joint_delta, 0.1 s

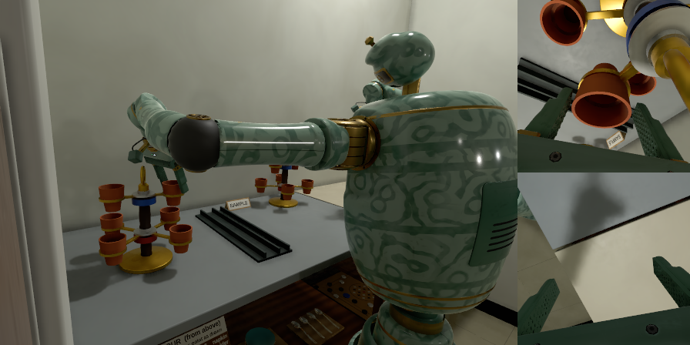R joints 129 59 -93 107 -119 133 -88, 453 -298 317, 1 0 -100, 100 0 1, 110. L joints 103 94 -82 94 144 -108 -30, 415 519 209, 16 -32 -93, 91 42 2, 72. Torso joints 256. Base. Camera -361 701 408, 85 -49 -20, -49 -87 4

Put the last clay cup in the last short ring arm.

L508499520495517461524500 B500500500
